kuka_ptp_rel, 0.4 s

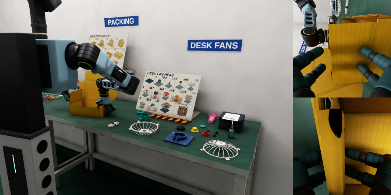R joints 51 27 -75 93 55 -88 -28, 440 -90 -3, 0 -4 -100, 0 100 -4, 8, tips 19 -12 109, 19 12 108, -19 11 108, -19 -12 108. L joints 14 49 -28 96 124 -67 -87, 432 128 132, 1 -96 -27, 1 27 -96, 64, tips 19 40 123, 19 -40 123, -19 -40 123, -19 39 123. Torso joints 717. Base. Camera -736 -784 455, 92 32 -24, 33 -94 0

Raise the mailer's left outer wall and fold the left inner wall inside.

R: PTP_REL {A1 -0.01, A2 -0.03, A3 -0.02, A4 -0.05, A5 -0.02, A6 0.02, A7 0.00}
R: GRIP(6.9)
L: PTP_REL {A1 -2.53, A2 -7.22, A3 2.41, A4 -11.62, A5 9.64, A6 -8.17, A7 -11.96}
L: GRIP(25.2)
L: SET_thumb({thumb_x 0.0, thumb_y -15.7, thumb_z -5.0})
L: SET_index({index_x 0.0, index_y 22.7, index_z -6.6})
L: SET_middle({middle_x 0.0, middle_y 22.2, middle_z -6.4})
L: SET_ring({ring_x 0.0, ring_y -22.4, ring_z -6.4})
